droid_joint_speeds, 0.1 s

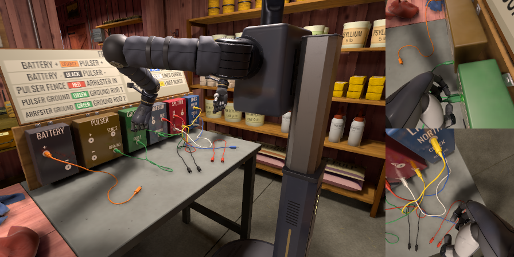R joints 79 70 -94 117 -80 63 -72, 408 -190 193, -27 83 -48, 29 -41 -87, 16, tips 17 25 106, 17 69 108, 7 43 74, -10 41 66, -22 39 59. L joints 98 33 -120 98 -107 70 5, 584 183 149, 46 -35 -82, 20 -86 48, 8, tips 13 -31 106, 19 -62 108, 6 -45 63, -10 -43 56, -22 -42 51. Torso joints 783. Base. Camera -260 781 471, 61 -72 -31, -77 -64 -2

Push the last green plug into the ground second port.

[0.00, -0.01, 0.00, -0.01, 0.00, 0.00, 0.00, 0.82, 0.000, 0.000, 0.000, 0.000, 0.000, 0.000, 0.000, 0.000, 0.000, 0.000, 0.000, 0.000, 0.000, 0.000, 0.000, 0.35, 0.49, -0.18, 0.89, -0.35, 0.09, -0.46, 0.82, 0.015, -0.008, -0.001, 0.000, 0.000, 0.000, 0.000, -0.003, 0.009, 0.000, 0.002, 0.018, 0.005, 0.002, 0.013, 0.000, 0.000, 0.000, 0.00]
